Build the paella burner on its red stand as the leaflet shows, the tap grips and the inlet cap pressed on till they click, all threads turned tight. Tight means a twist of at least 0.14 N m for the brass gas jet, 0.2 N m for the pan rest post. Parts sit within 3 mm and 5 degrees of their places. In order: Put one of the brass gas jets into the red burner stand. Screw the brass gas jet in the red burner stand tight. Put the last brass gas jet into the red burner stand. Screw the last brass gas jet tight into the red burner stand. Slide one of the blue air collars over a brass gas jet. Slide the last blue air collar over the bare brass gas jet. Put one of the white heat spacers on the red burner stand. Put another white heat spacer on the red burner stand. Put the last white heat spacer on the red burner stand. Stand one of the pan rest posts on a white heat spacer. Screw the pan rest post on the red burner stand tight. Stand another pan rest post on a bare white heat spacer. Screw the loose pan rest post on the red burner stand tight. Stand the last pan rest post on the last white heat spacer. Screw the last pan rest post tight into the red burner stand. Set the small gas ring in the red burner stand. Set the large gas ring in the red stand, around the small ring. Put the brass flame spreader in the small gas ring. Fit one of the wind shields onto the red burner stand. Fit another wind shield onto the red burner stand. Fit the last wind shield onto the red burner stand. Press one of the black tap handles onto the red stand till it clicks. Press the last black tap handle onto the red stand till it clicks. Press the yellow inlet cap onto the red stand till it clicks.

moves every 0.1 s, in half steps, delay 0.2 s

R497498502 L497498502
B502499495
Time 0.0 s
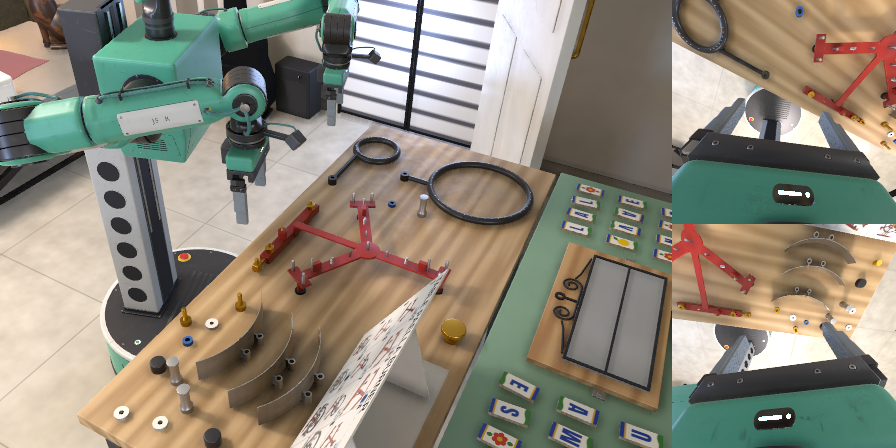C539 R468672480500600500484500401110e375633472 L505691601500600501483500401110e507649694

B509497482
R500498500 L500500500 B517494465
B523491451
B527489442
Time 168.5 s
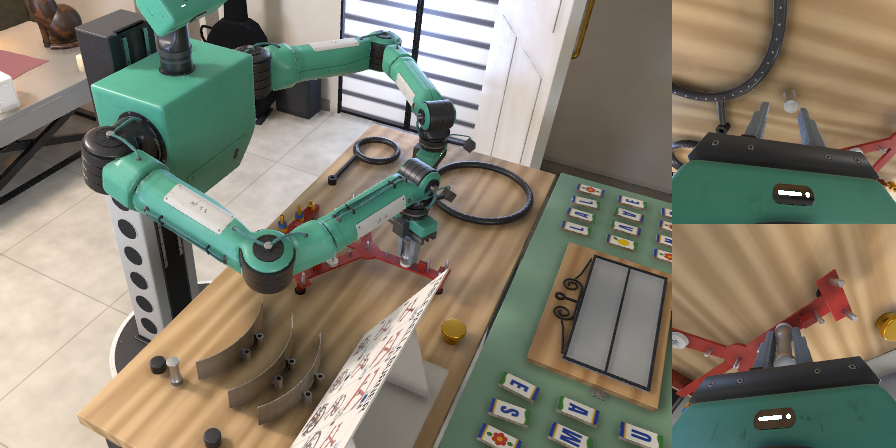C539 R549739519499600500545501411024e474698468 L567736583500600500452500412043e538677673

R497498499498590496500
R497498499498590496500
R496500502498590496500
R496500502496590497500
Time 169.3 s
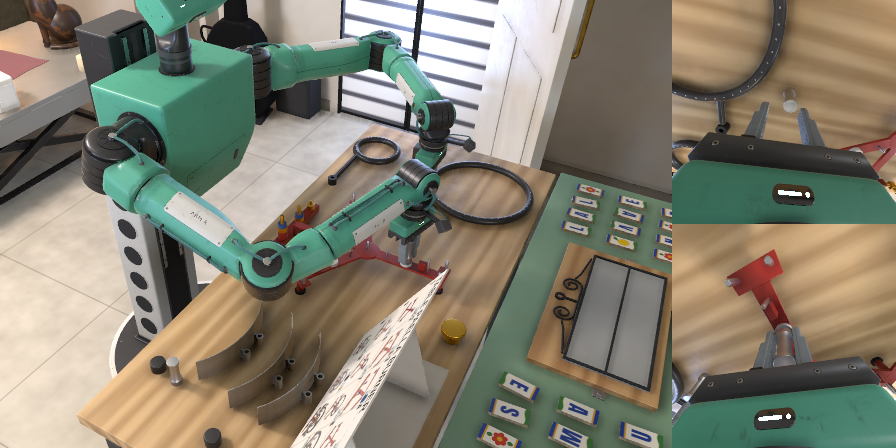C539 R549739518500600501426500433024e473706471 L567736583500600500452500412043e538677673

R497500504499590498500
R497498504499590498500
R497498504501590497500
R498498505501590497500
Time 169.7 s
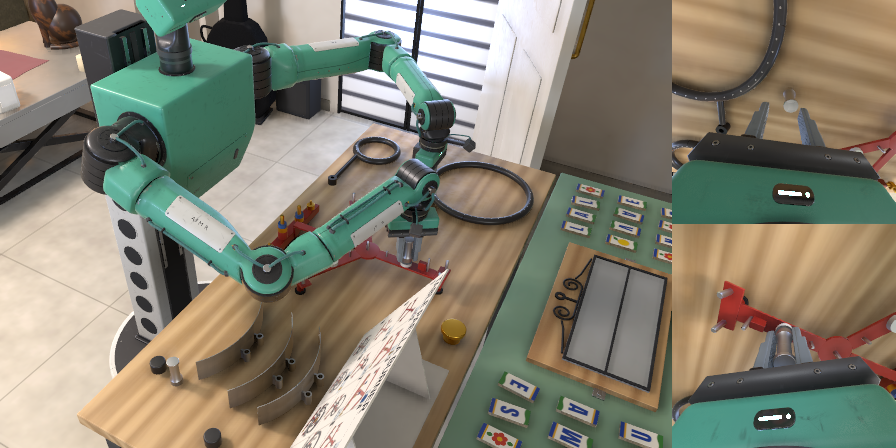C539 R549739518499600500400499497024e473712474 L567736583500600500452500412043e538677673

R498498505501578497500
R498498505501544497500
hold
hold
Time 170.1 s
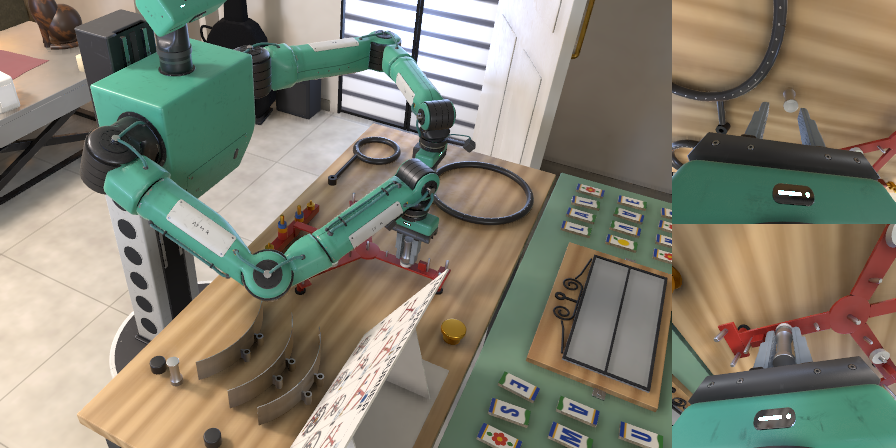C539 R549739518499600500422499562024e472718480 L567736583500600500452500412043e538677673

R498496505501498497510
R498496505501492497508
R499494503500454500500e504460470
R499496498501412502500e509414441
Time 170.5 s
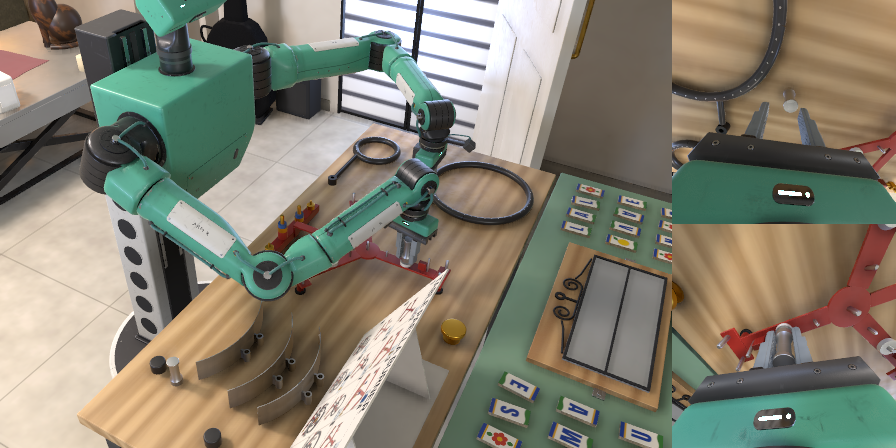C539 R549739518499600500423500564030e472718480 L567736583500600500452500412043e538677673

R497496495501396502500e505400438
R495496496501394502500e505426463
R496496497501392502500
R497498499501392502500
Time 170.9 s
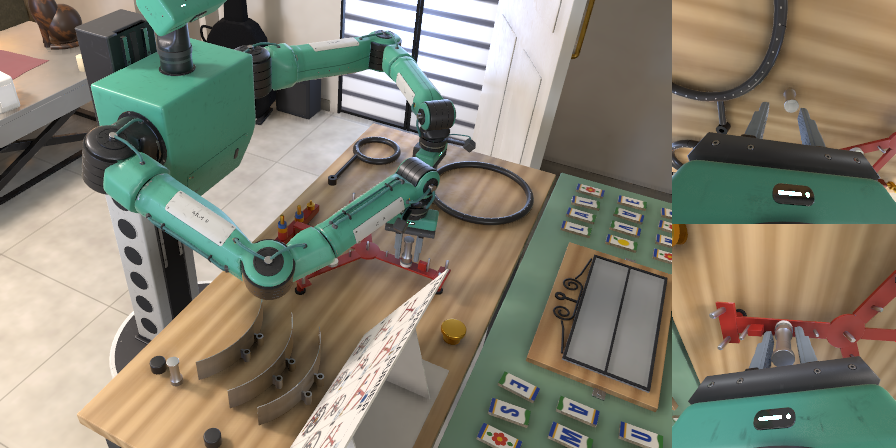C539 R549739519500600499401500515032e473703470 L567736583500600500452500412043e538677673

R497498499501394502500
R497498499501394502500
R497498499502394504500e504480498
R498496501501394502500
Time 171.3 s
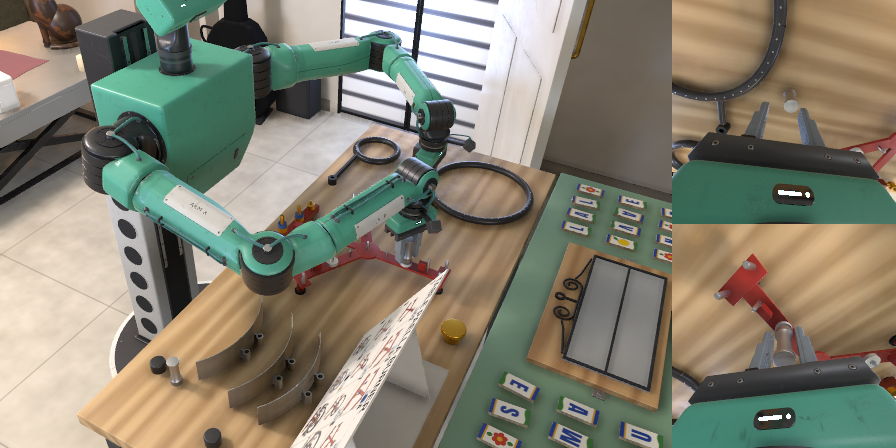C539 R549739519500600499429500430032e473697467 L567736583500600500452500412043e538677673

R498498501501394502500
R497498499499394503500
R497498499501394502500e504484500
R497498499501394502500
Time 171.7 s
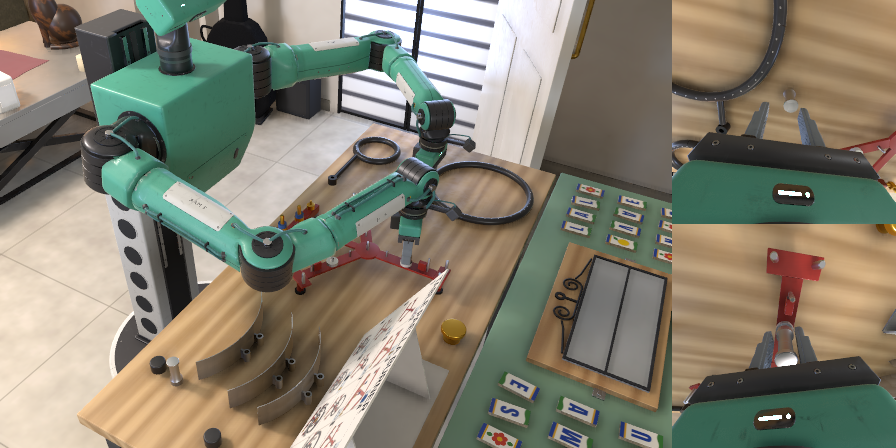C539 R549739519500600500492500400032e474694466 L567736583500600500452500412043e538677673

R497498499500394500500
R497496499501394502500
R497498499499394503500e504486503
R497498499501394502500
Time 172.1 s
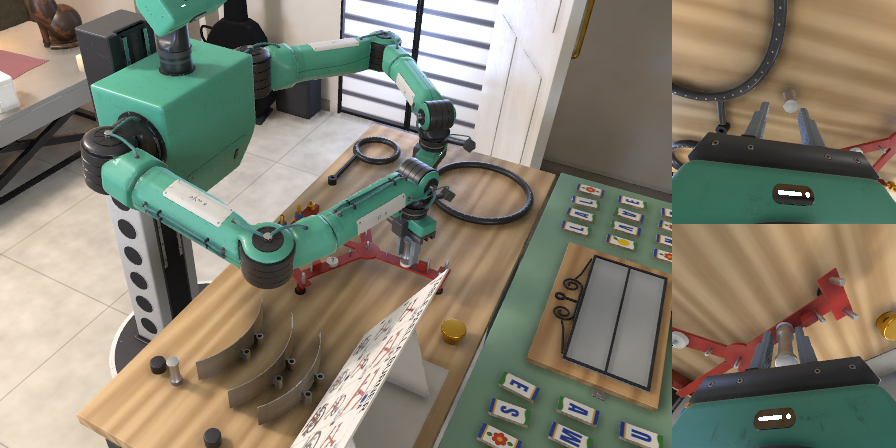C539 R549739519500600500568500426032e474691465 L567736583500600500452500412043e538677673

R498498501501394502500
R497498499500394500500
R497498499500394500500e503488501
R497498499501394502500
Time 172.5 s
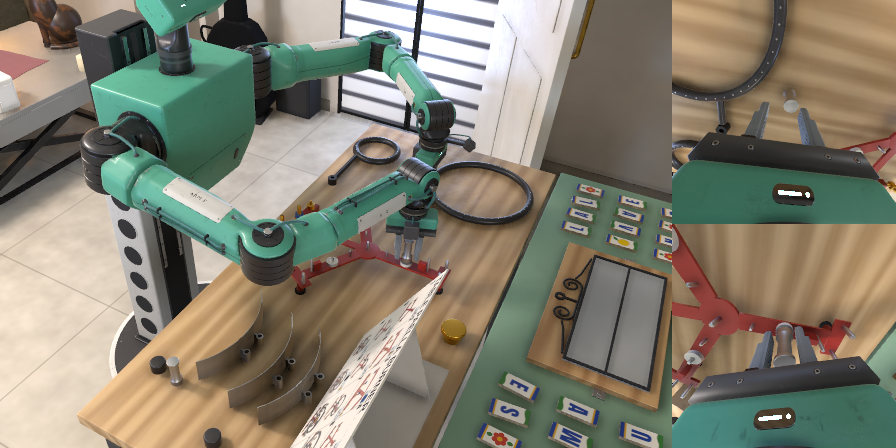C539 R549739519499600500600501499032e474689465 L567736583500600500452500412043e538677673

R497498499501392502500
R497498499501394502500
R497498499501394502500e504490503
R498498501500398500500
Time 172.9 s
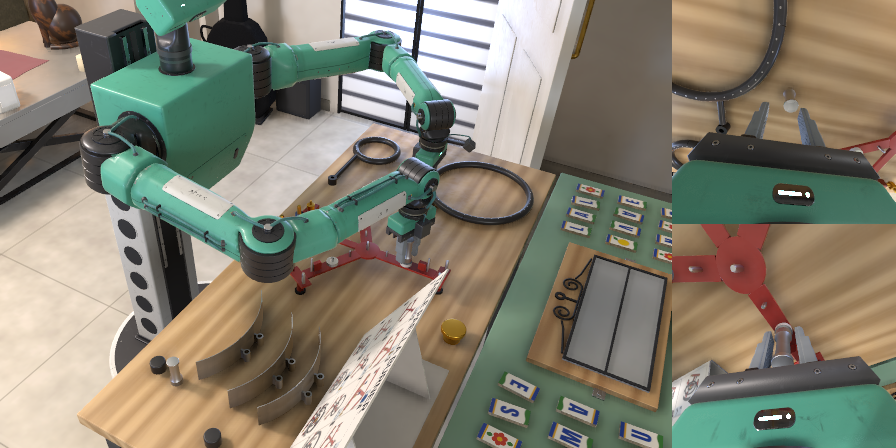C539 R549739519500600500569500573032e474687465 L567736583500600500452500412043e538677673

R498498501500420500500
R497498499500448500500
R497498499500474500500
R497498499500492500500
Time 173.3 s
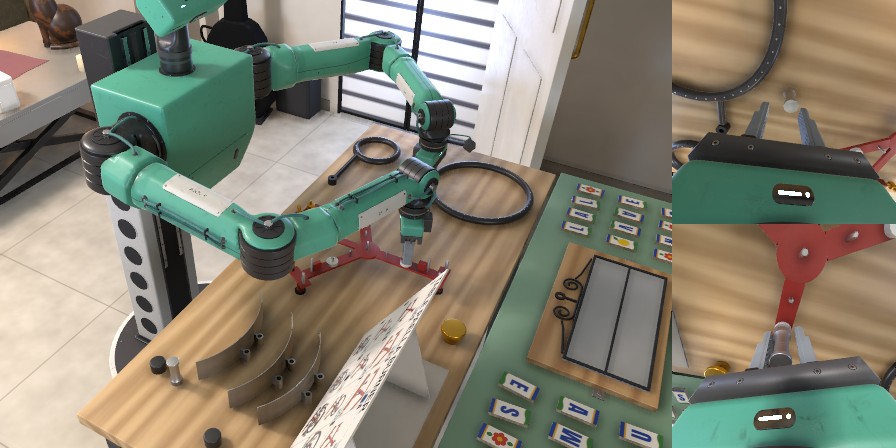C539 R549739519500600500503500600032e474685465 L567736583500600500452500412043e538677673

hold
R497498499500500500485
hold
hold
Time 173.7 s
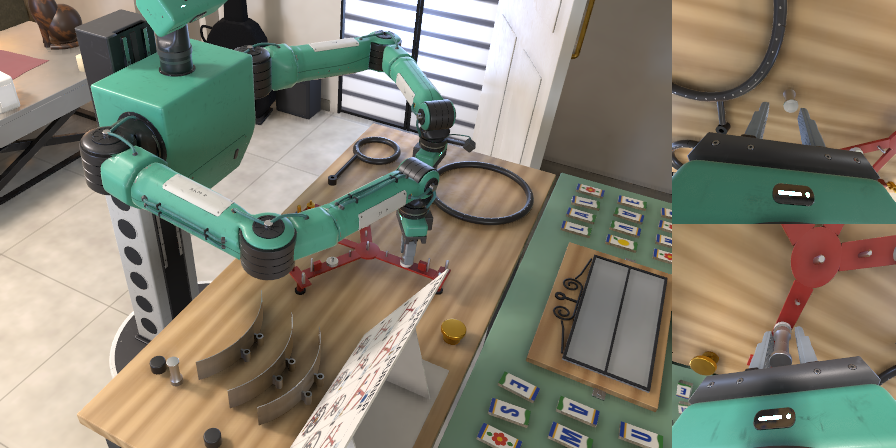C539 R549739519500600500491500600032e474685465 L567736583500600500452500412043e538677673

hold
R496498502500508500500
R496498502499546498490
R496498502499588498500e503504505
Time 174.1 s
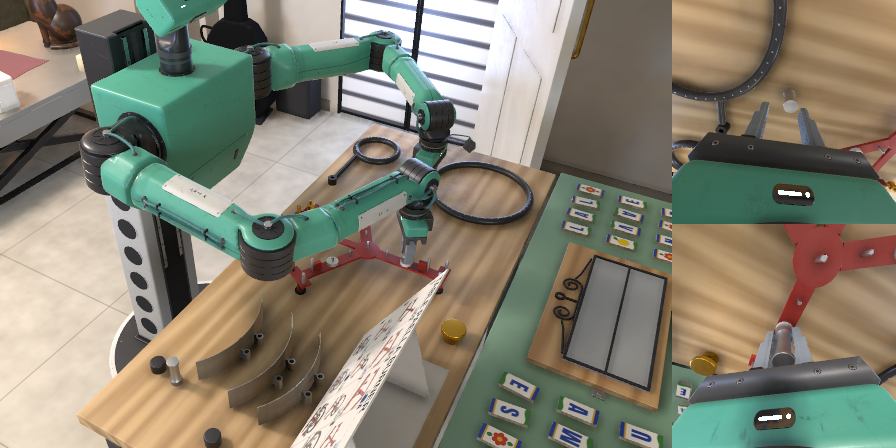C539 R549739519500600500491500600024e474685464 L567736583500600500452500412043e538677673

R496498502497606499500
R496498502496608497500
R497498504496608497500e505506509
R497498504497610499500
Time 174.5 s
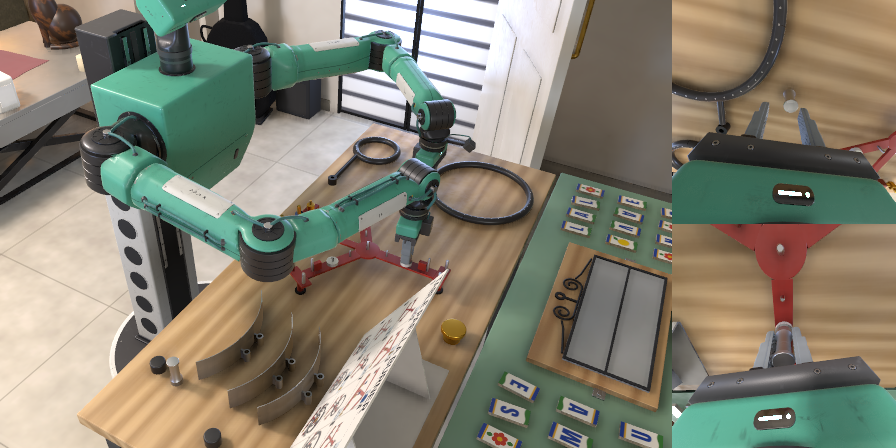C539 R549739519499600501544500590024e474686465 L567736583500600500452500412043e538677673

R497498504497610499500
R497498504499610498500e504506507
R497498504499610498500
R497498504499610498500
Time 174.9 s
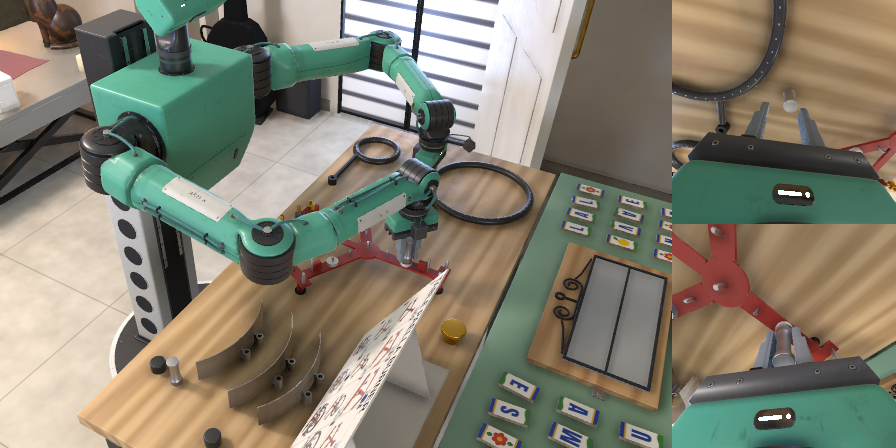C539 R549739519500600500596500528024e474688465 L567736583500600500452500412043e538677673

R497498504499608498500
R497498504501610497500e503508505
R497498504500610496500
R497498504500608496500
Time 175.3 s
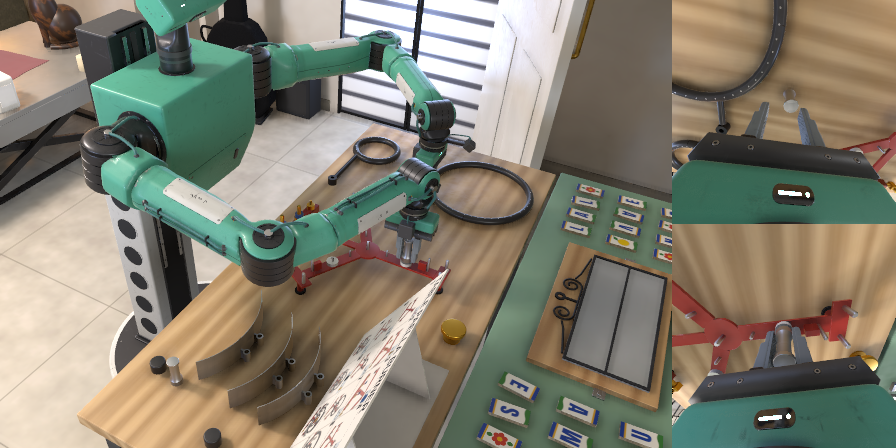C539 R549739519499600499586501448024e474690466 L567736583500600500452500412043e538677673

R497498504500610496500
R498498505499610494500
R498498505497610495500e501510506
R497496504497610495500
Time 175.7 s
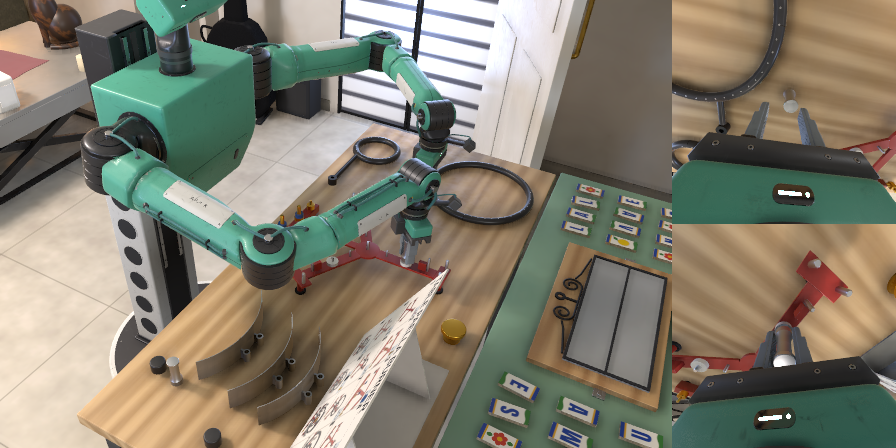C539 R549739519498600501509501400024e474694466 L567736583500600500452500412043e538677673

R497496504496608497500
R497496504496610497500
R497496504496610497500e504512512
R497496504497608499500
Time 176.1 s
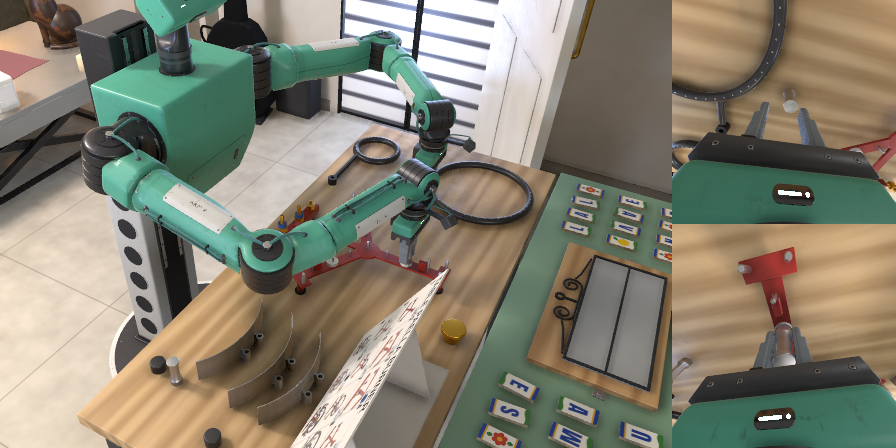C539 R549739519499600501440500420024e473696467 L567736583500600500452500412043e538677673

R497496504499610498500
R497496504499610498500e502516512
R498496505499610498500
R498496505501606497500
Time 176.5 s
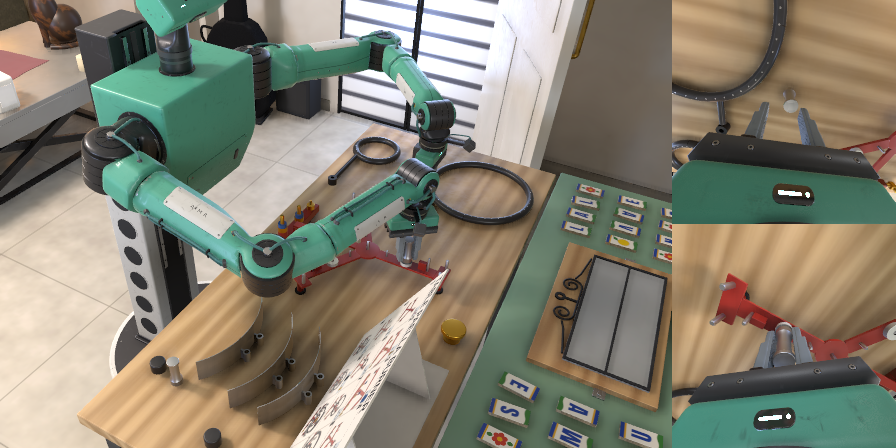C539 R549739519500600500400500490024e473700468 L567736583500600500452500412043e538677673

R498496505501582497500
R498496505501552497500
R497496504501526497500e501500502
hold
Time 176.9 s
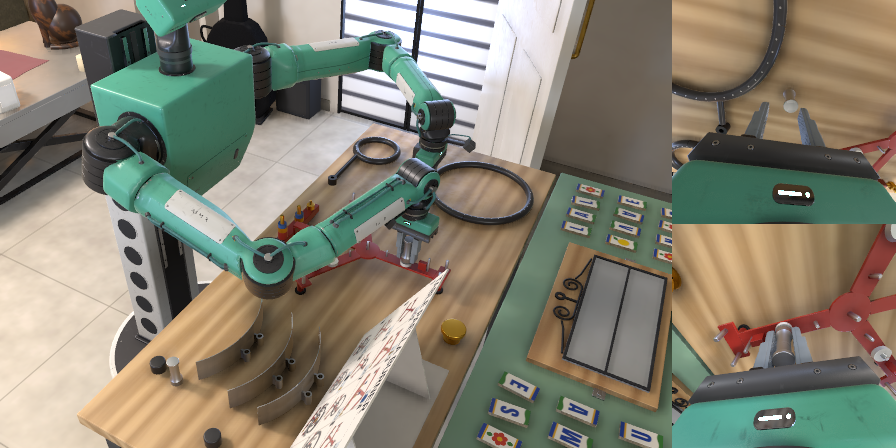C539 R549739519499600499420499560024e473704471 L567736583500600500452500412043e538677673

hold
R497498499500500500500
hold
hold
hold
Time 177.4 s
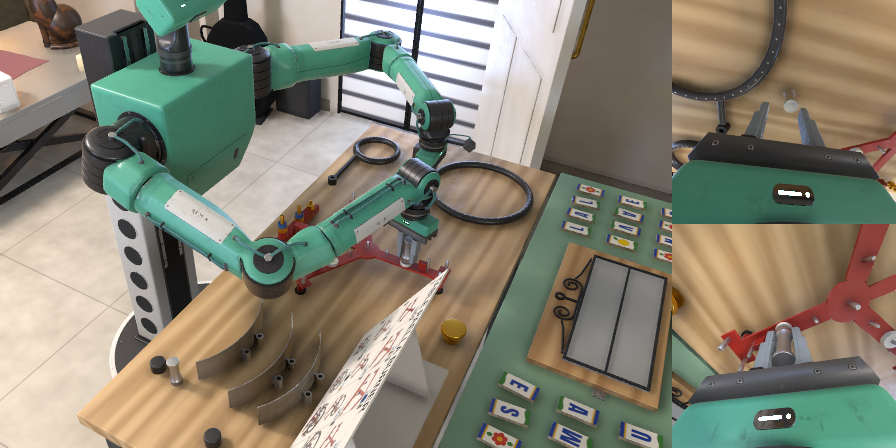C539 R549739519499600500427499569024e473704470 L567736583500600500452500412043e538677673

R498498501500500500510
R496496502499500498508
R497494504501500497500
hold
R498498501500498500500
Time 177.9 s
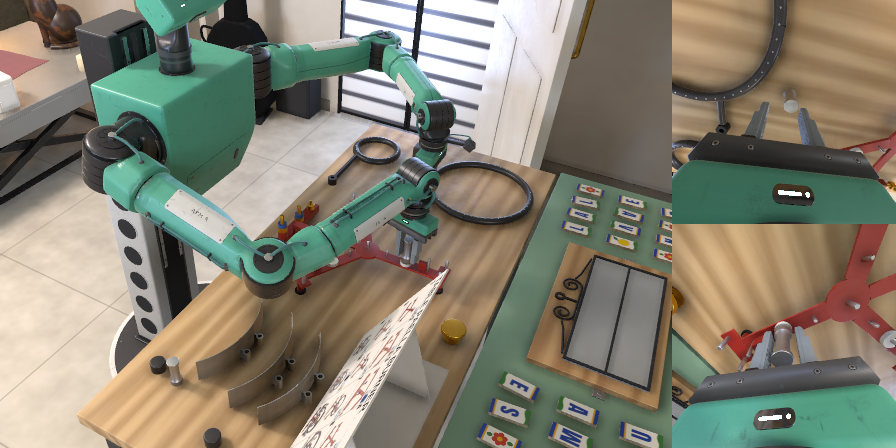C539 R549739519499600499427500569032e473704471 L567736583500600500452500412043e538677673

R497498499500464500500
R497496499501420502500
R497496499501398502500
R497498499500396500500e501476490
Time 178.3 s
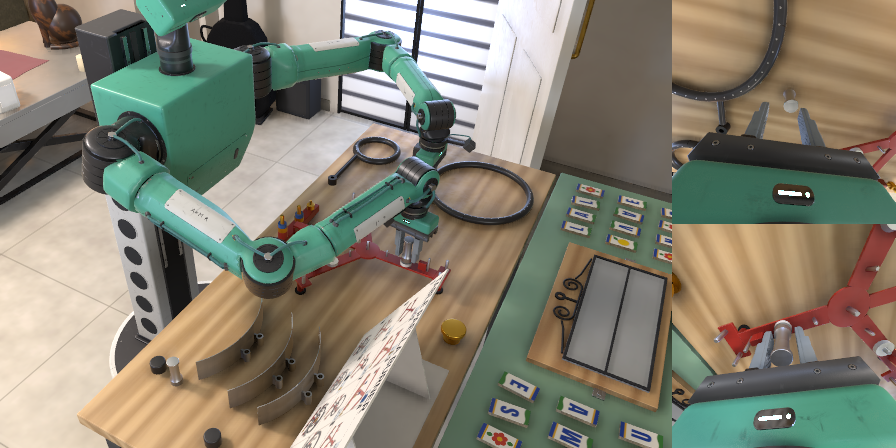C539 R549739519499600500410500544032e473703470 L567736583500600500452500412043e538677673

R496498497501394502500
R496498497499394503500
R497498499501394502500
R497498499501394502500
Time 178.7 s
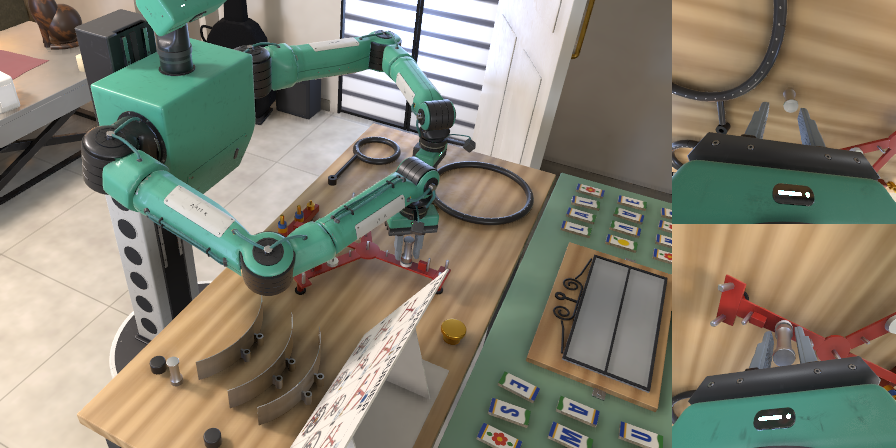C539 R549739519500600499406499465032e474698468 L567736583500600500452500412043e538677673

R497498499501392502500e503480496
R497496499501394502500
R497498499501394502500
R497498499501394502500
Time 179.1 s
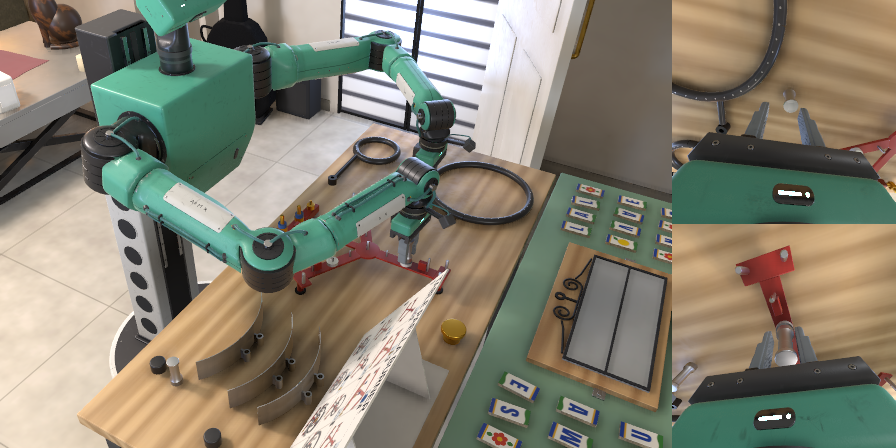C539 R549739519500600500462500407032e474694467 L567736583500600500452500412043e538677673

R497498499499394503500e502484499
R497498499500394500500
R497498499500394500500
R497498499499394503500
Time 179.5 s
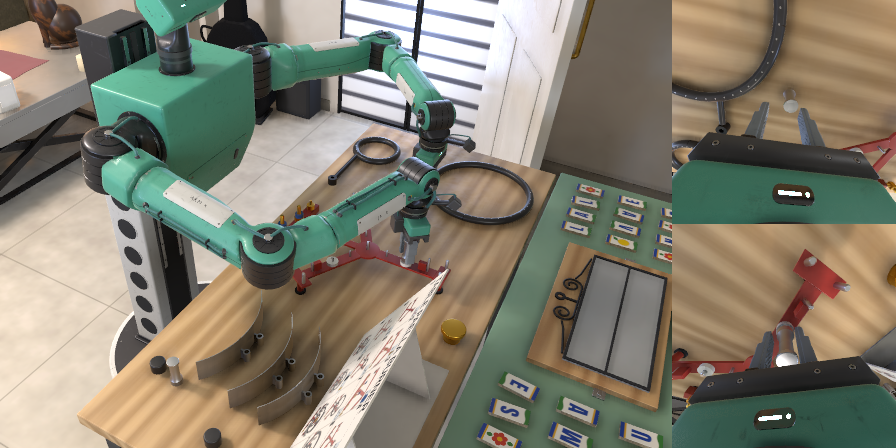C539 R549739519500600500532500405032e474692466 L567736583500600500452500412043e538677673

R497496499499394503500e503484501
R497498499501394502500
R497498499501394502500
R497498499501394502500
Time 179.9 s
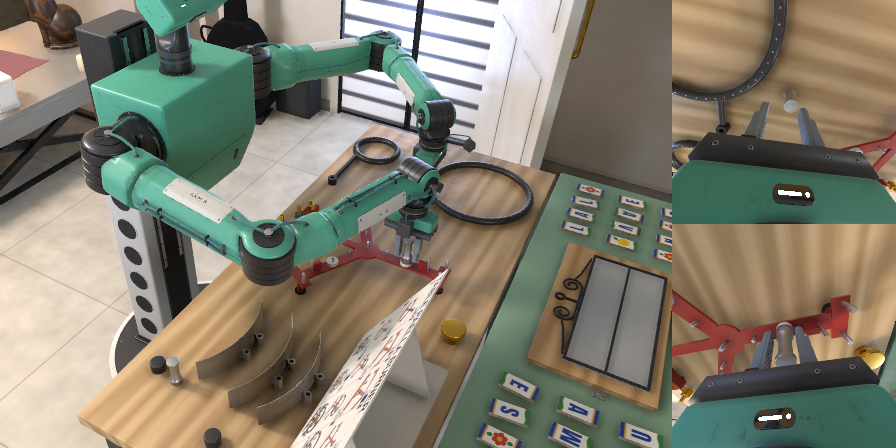C539 R549738519500600499591500459032e474689466 L567736583500600500452500412043e538677673

R497498499501394502500e504488503
R496498497501394502500
R497496499500394500500
R497498499500394500500
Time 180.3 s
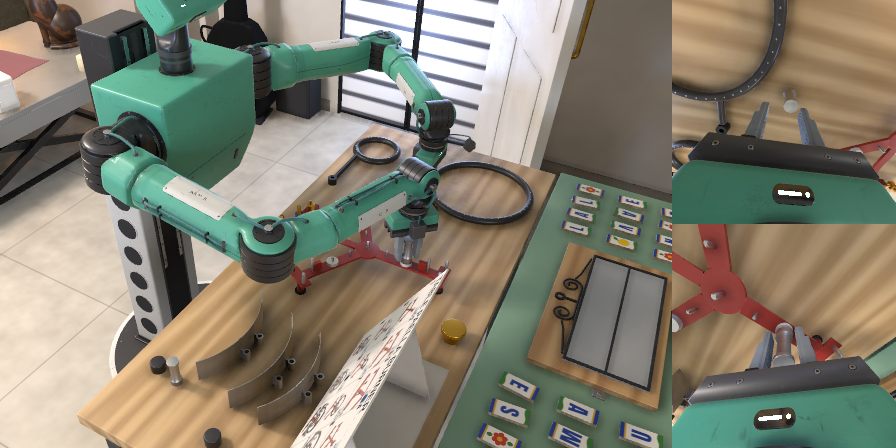C539 R549739519499600500592501539032e474687465 L567736583500600500452500412043e538677673

R497498499501394502500
R497500499501396502500e504490503
R497498499501414502500
R497496499500440500500
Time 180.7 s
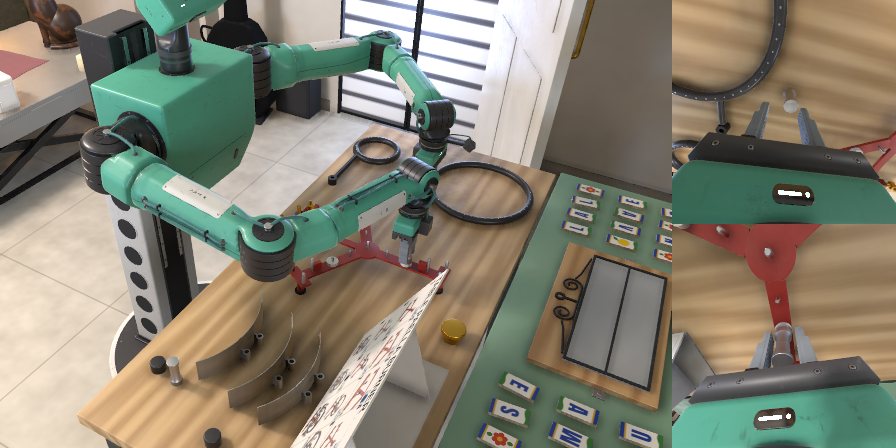C539 R549739519500600500536500593032e474686465 L567736583500600500452500412043e538677673

R497498499500468500500
hold
hold
R497498499500500500485
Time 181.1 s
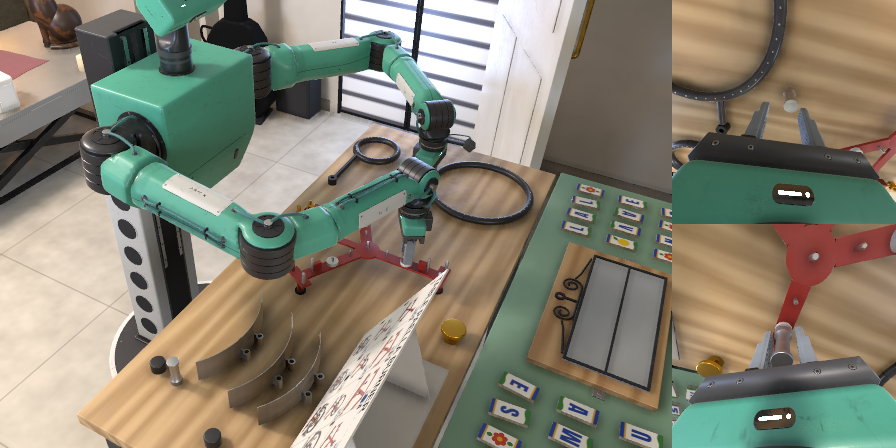C539 R549739519500600500497500600032e474685465 L567736583500600500452500412043e538677673

hold
R496498502
hold
R496498502499502498500
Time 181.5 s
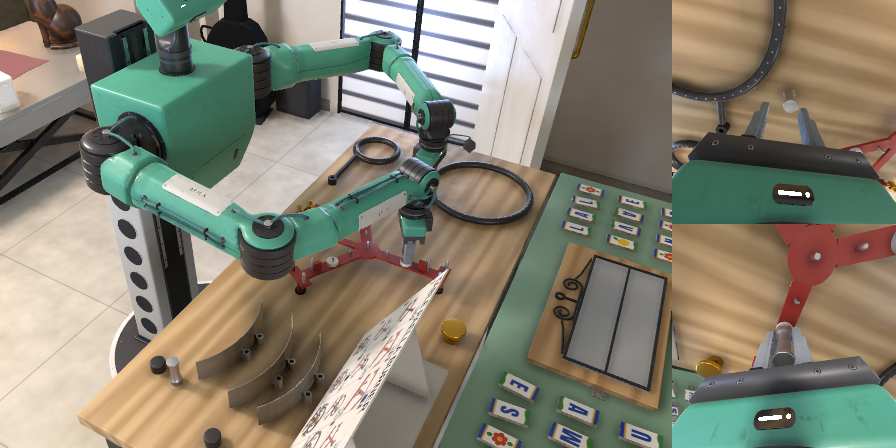C539 R549739519499600500497500600024e474685465 L567736583500600500452500412043e538677673

R496498502499536498500
R496498502499580498490
R496498502497602499500e500504504
R496498502496608497500
R496498502496608497500
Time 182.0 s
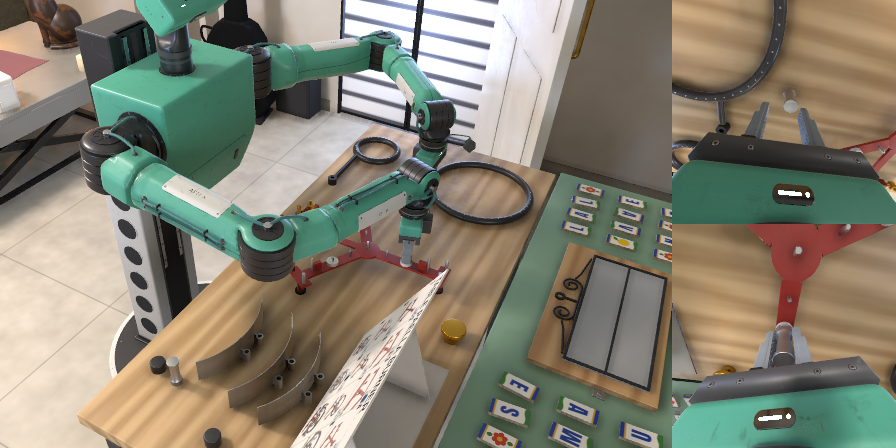C539 R549739519499600501526499596024e474686464 L567736583500600500452500412043e538677673

R496498502497608499500e505508509
R496498502497608499500
R496498502499608498500
R496498502499608498500e504506507
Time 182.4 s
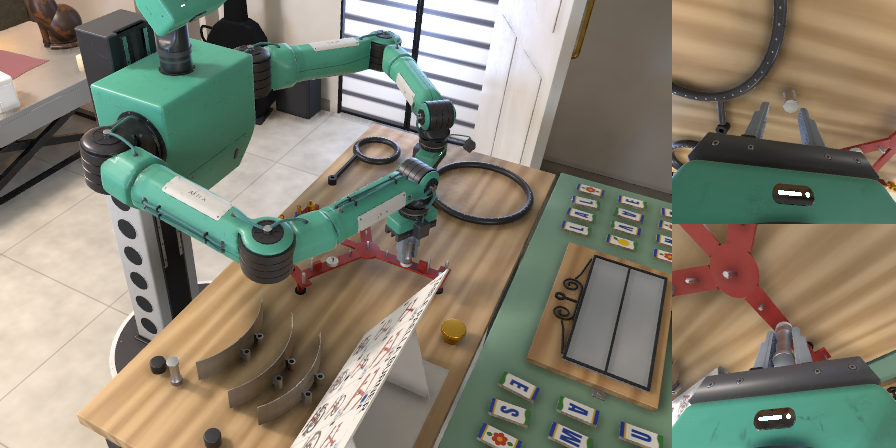C539 R549739519500600500589500546024e474687465 L567736583500600500452500412043e538677673

R496498502499608498500
R496498502501608497500
R496498502501608497500
R496498502501608497500e500512504
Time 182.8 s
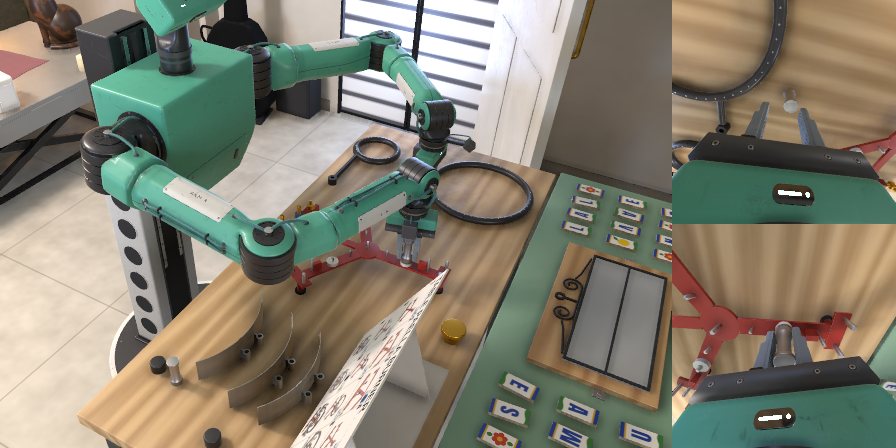C539 R549739519499600499590500457024e474690466 L567736583500600500452500412043e538677673

R495498503500608496500
R495498503500608496500
R495498503498608496500e500512504
R495498503498608496500
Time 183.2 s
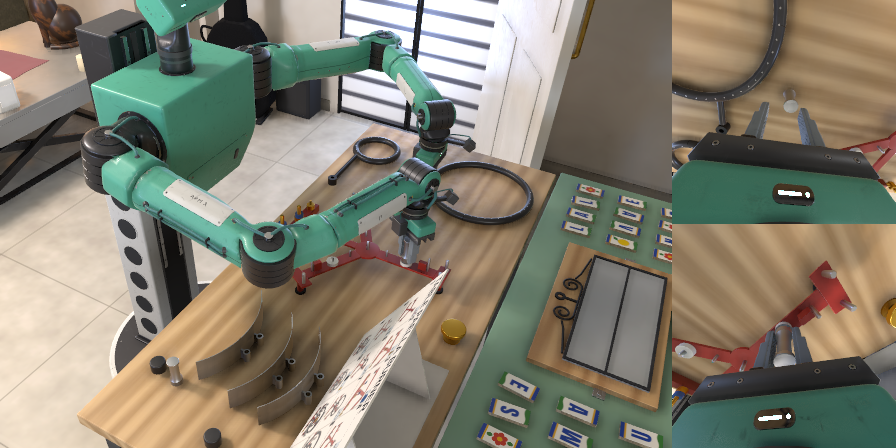C539 R549739519499600500530501405024e474693466 L567736583500600500452500412043e538677673

R495498503498608496500
R495498503496608497500
R495498503497608499500e503510510
R496498505497608499500
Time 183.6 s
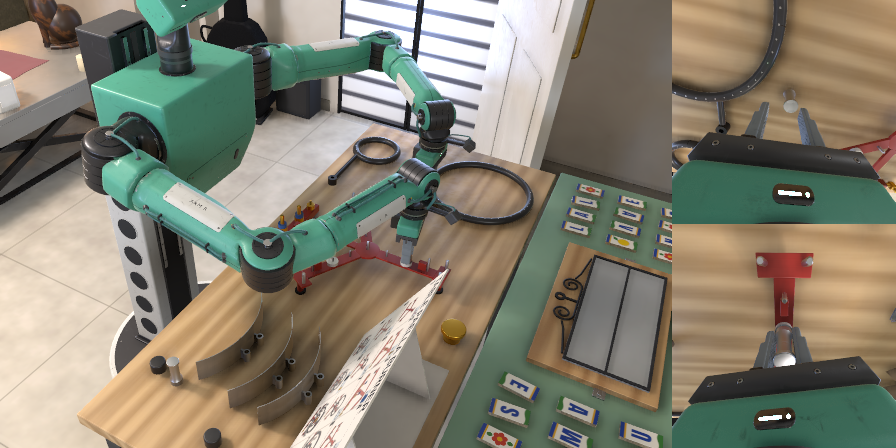C539 R549739519500600501460501408024e474695466 L567736583500600500452500412043e538677673

R496498505497608499500
R496498505499608498500
R496496505499606498500e501516511
R496496505501608497500
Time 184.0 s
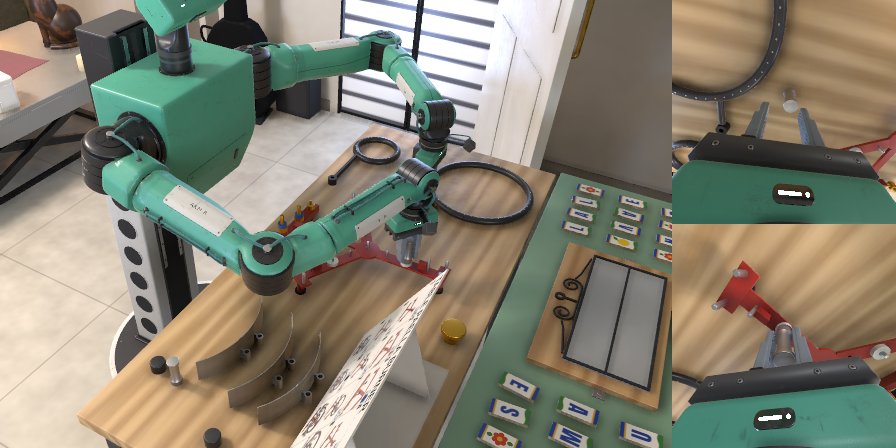C539 R549739519500600500406500467024e473698468 L567736583500600500452500412043e538677673

R496496505501606497500
R496496505501584497500e501514511
R496496505501558497500
R496496505501530497500
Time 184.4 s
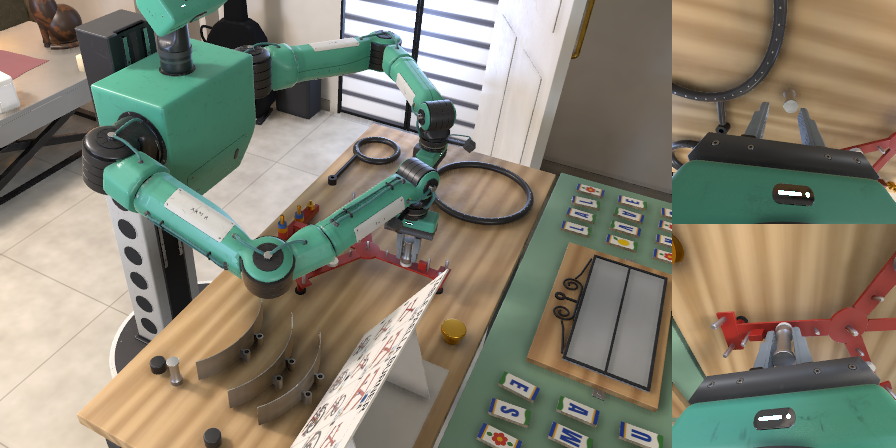C539 R549739519499600499411500546024e473703470 L567736583500600500452500412043e538677673

R496496505501512497500
hold
hold
R497498499500500500500
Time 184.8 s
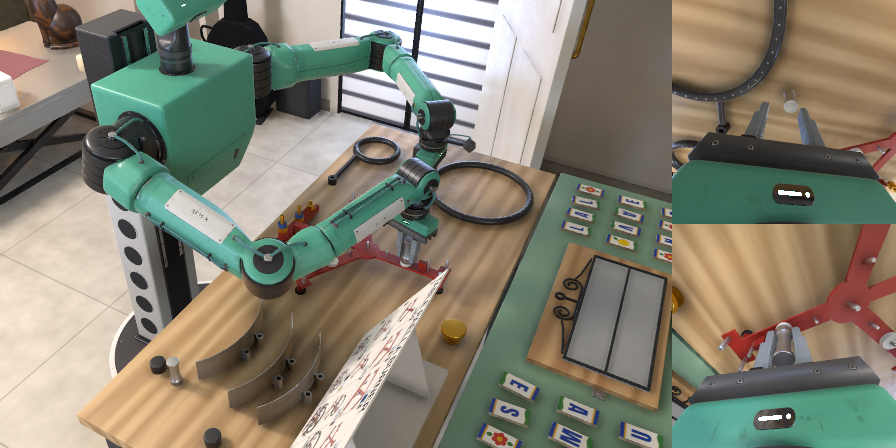C539 R549739519499600500427500568024e473704470 L567736583500600500452500412043e538677673

hold
hold
hold
R496498500500500500510
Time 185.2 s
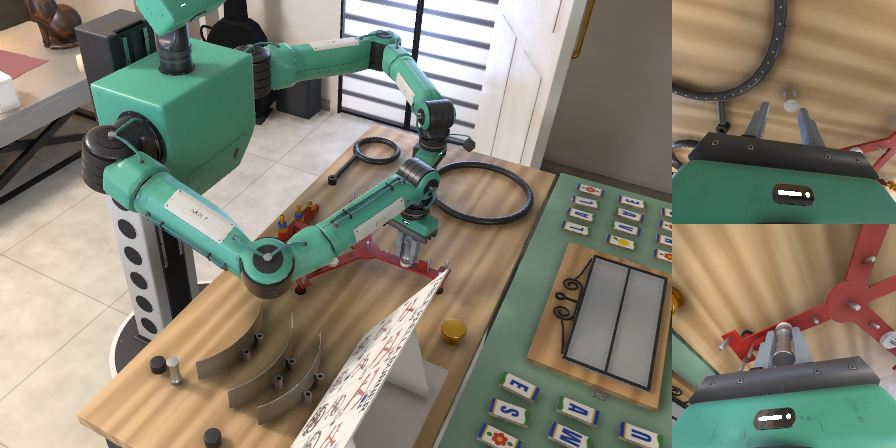C539 R549739519499600500427500568024e473704470 L567736583500600500452500412043e538677673

R496498500500500500508
hold
hold
R499498498500490500500
R498498501502450499500
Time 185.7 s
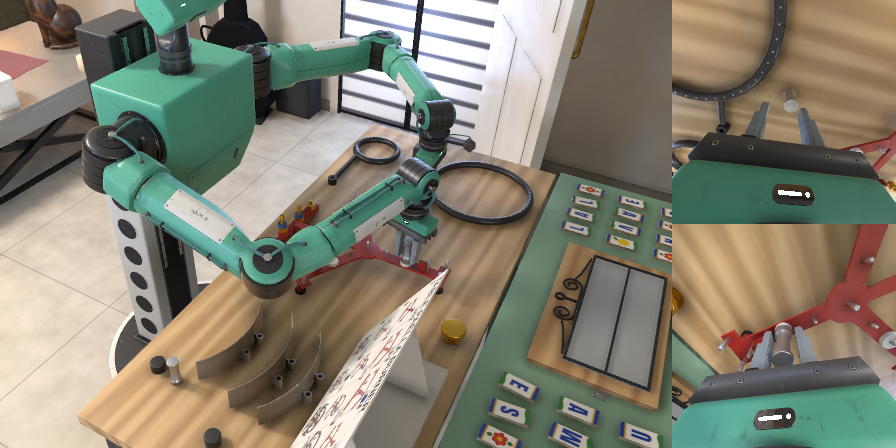C539 R549739519499600500427499568032e473704470 L567736583500600500452500412043e538677673

R497496504502410499500
R496496502500396500500
R497498499498394501500e503476494
R497498499501394502500
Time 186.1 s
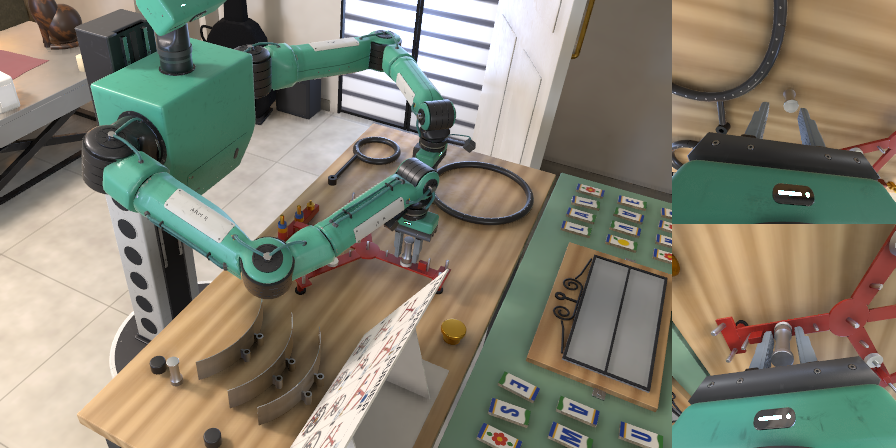C539 R549739519500600500407500538032e473702469 L567736583500600500452500412043e538677673

R497498499501394502500
R497498499501394502500
R497498499499394503500e506478499
R497498499499392503500
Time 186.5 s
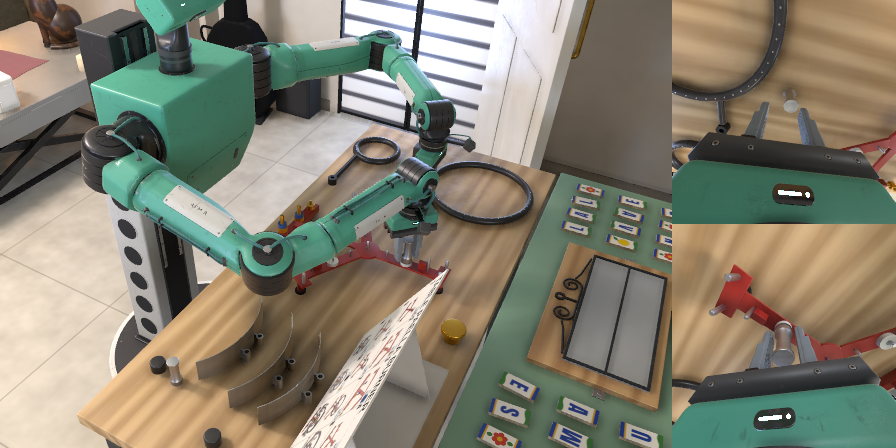C539 R549739519500600500414500450032e473698467 L567736583500600500452500412043e538676673

R499496498501394502500
R497498499501394502500
R497498499501394502500e501484497
R497498499501394502500
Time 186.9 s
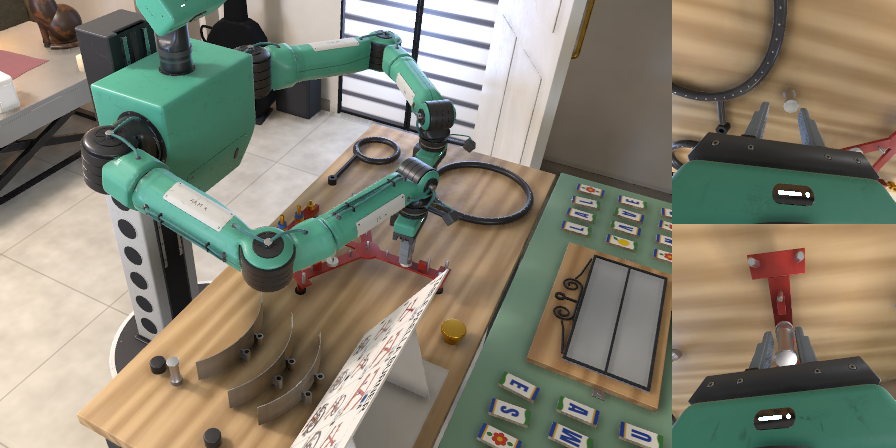C539 R549739519500600500468500405032e474694467 L567736583500600500452500412043e538677673

R499498498501394502500
R497498499499394503500
R497496499501394502500e503486501
R497498499501394502500
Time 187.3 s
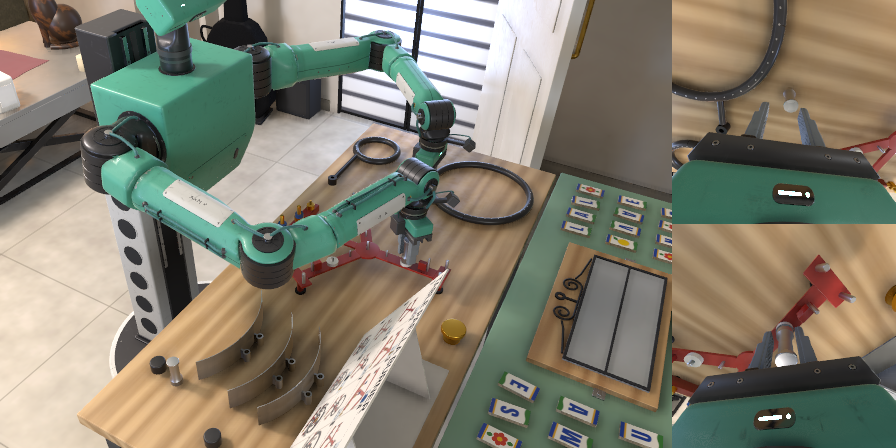C539 R549739519500600500547500412032e474692466 L567736583500600500452500412043e538677673

R496498497500394500500
R497498499500394500500
R497498499501394502500e503488501
R497498499499394503500
